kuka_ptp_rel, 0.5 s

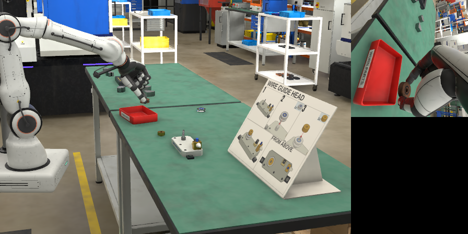R joints -26 -13 123 30 39 -113, 500 289 103, 54 0 -84, -2 100 -1, 21, tips 22 36 176, 22 93 178, 9 64 89, -14 61 80, -31 60 72. Torso joints 358. Base. Camera 635 -1826 620, 0 96 -27, 100 0 0

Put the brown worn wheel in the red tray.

PTP_REL {A1 -6.35, A2 1.88, A3 1.57, A4 1.60, A5 -6.31, A6 3.82}
GRIP(5.3)
